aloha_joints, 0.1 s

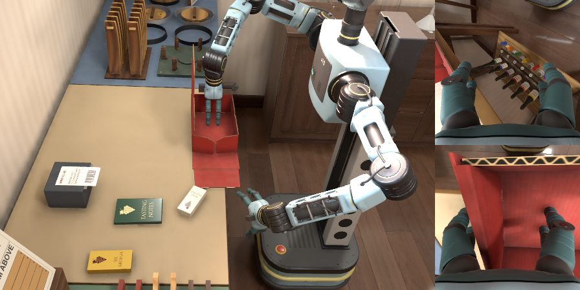R joints 110 20 -124 96 106 -66 -26, 462 -84 838, 0 -6 -100, -5 100 -6, 112, tips 19 -66 131, 19 67 131, -19 67 131, -19 -66 131. L joints 88 100 -124 107 136 -45 -99, 346 349 765, 24 -66 -71, -25 67 -70, 112, tips 18 66 131, 19 -66 131, -19 -65 131, -19 66 131. Torso joints 628. Base. Camera 517 1216 1803, -5 -75 -66, -100 2 5
[1.528, 1.742, -2.170, 1.860, 2.381, -0.792, -1.720, 1.00, 0.018, 0.066, 0.131, 0.019, -0.066, 0.131, -0.019, -0.065, 0.131, -0.019, 0.066, 0.131, 1.912, 0.357, -2.164, 1.678, 1.845, -1.144, -0.454, 1.00, 0.019, -0.066, 0.131, 0.019, 0.067, 0.131, -0.019, 0.067, 0.131, -0.019, -0.066, 0.131, 0.628, 0.000, 0.000, 0.000]

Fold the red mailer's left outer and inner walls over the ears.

[1.518, 1.645, -2.201, 1.880, 2.410, -0.682, -1.697, 1.00, 0.018, 0.066, 0.131, 0.019, -0.066, 0.131, -0.019, -0.066, 0.131, -0.019, 0.066, 0.131, 1.904, 0.330, -2.174, 1.661, 1.839, -1.155, -0.442, 1.00, 0.019, -0.066, 0.131, 0.019, 0.066, 0.131, -0.019, 0.066, 0.131, -0.019, -0.066, 0.131, 0.628, 0.000, 0.000, 0.000]
